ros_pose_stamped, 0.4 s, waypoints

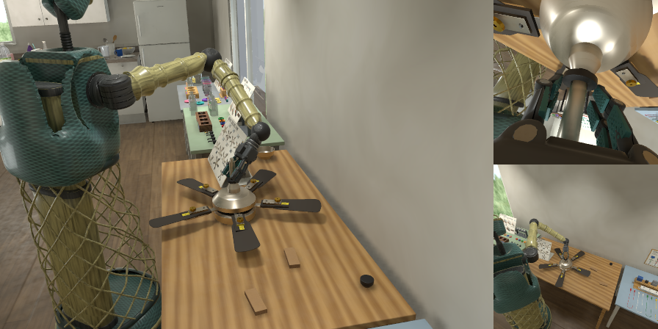R 235 -651 963, -65 32 -69, -44 -90 0, 53. Base. Camera -1208 -1509 1708, 81 44 -39, 46 -89 -4
pose: {position: {x: 0.2349, y: -0.6506, z: 0.9632}, orientation: {x: -0.896, y: 0.207, z: 0.383, w: 0.088}}
gripper: {position: 0.0526}
base: {forward: 0.0000, left: 0.0000, turn_left: 0.000}

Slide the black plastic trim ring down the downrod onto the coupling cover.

pose: {position: {x: 0.2351, y: -0.6511, z: 0.9590}, orientation: {x: -0.896, y: 0.207, z: 0.383, w: 0.088}}
gripper: {position: 0.0416}
